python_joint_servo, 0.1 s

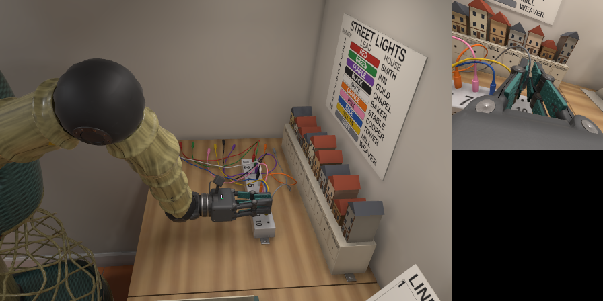R joints 125 33 14 123 -5 86 150, 798 -351 107, 97 -25 -1, -25 -97 0, 10. Torso joints 557. Base. Camera 483 -938 718, 27 79 -55, 95 -32 1
arm.servo_j([2.178, 0.583, 0.236, 2.141, -0.090, 1.502, 2.626])
arm.gripper.move(0.010)
torso.move(0.557)
base.move(0.000, 0.000, 0.000)

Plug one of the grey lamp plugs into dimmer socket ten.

arm.servo_j([2.164, 0.583, 0.239, 2.135, -0.098, 1.506, 2.629])
arm.gripper.move(0.000)
